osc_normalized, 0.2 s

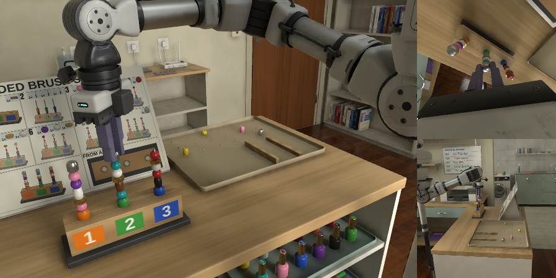R 535 412 180, 1 -2 -100, 70 -71 2, 18. Base. Camera -18 516 426, 81 -44 -39, -49 -87 -3

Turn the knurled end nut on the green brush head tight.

[-0.001, -0.002, 0.000, 0.008, -0.015, -0.655, 0.87, 0.000, 0.000, 0.000]
